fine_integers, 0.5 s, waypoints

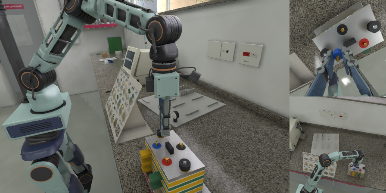R 441 -407 205, -1 1 -100, -25 -97 -1, 21. Base. Camera 268 -787 498, 27 87 -41, 95 -32 -7
44053,-40680,20468,-31068,4003,101,2051,0,0,0

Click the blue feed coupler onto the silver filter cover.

43449,-41320,19764,-31102,3695,58,976,5,-2,1
